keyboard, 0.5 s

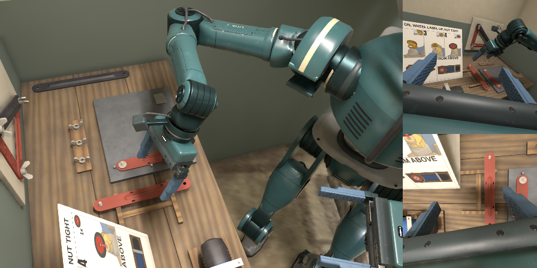R -40 678 390, -36 89 -27, -49 6 87, 110. L 257 541 229, -98 9 20, 19 -4 98, 110. Base. Camera 1679, 7 80 59, 100 -9 0

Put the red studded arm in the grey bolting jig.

R> a20 f20 w34 i3 e9 l1
